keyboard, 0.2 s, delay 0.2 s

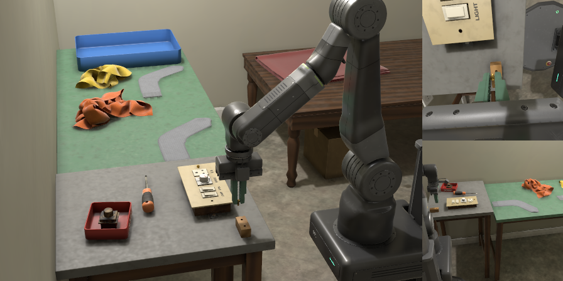R 62 874 1383, 0 100 0, 98 0 21, 8. Base. Camera 960, 0 45 89, 100 1 0

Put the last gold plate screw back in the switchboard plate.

> a26 f7 w26 x8
